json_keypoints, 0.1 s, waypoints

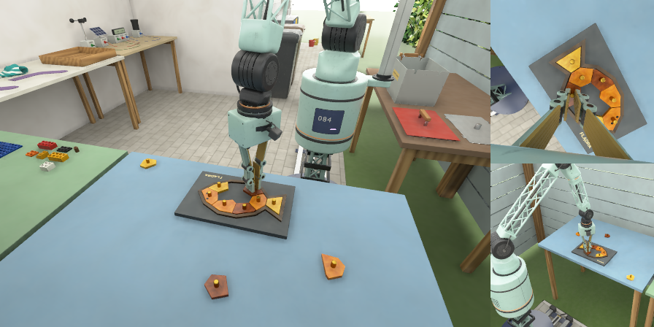R 651 -224 52, 0 0 -100, 77 -63 0, 11. Base. Camera 1227 -91 546, -79 -22 -58, -26 97 -1
{"arm": {"points": [650.6, -223.9, 171.6, 639.1, -214.1, 51.5, 662.8, -233.5, 51.6]}, "base": [0.0, 0.0, 0.000]}

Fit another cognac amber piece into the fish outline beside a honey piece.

{"arm": {"points": [651.2, -222.1, 169.6, 640.6, -213.1, 49.6, 661.3, -230.3, 49.5]}, "base": [-0.6, 0.0, 0.000]}
